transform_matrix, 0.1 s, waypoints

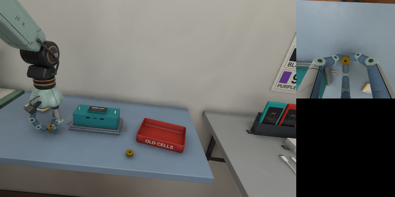R 470 -68 879, 0 0 -100, 50 87 0, 20, tips 0 -18 147, 17 9 146, -15 8 146. Camera -53 -348 1275, 90 -7 -44, -2 -99 12
matrix: -0.867 0.498 -0.001 0.470 0.498 0.867 0.001 -0.068 0.001 0.000 -1.000 0.879; gripper: 0.020; thumb: 0.000 -0.018 0.147; index: 0.017 0.009 0.146; middle: -0.015 0.008 0.146

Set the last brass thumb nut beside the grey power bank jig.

matrix: -0.881 0.474 -0.003 0.470 0.474 0.881 0.004 -0.068 0.005 0.002 -1.000 0.874; gripper: 0.004; thumb: 0.000 -0.009 0.142; index: 0.009 0.003 0.142; middle: -0.007 0.002 0.142
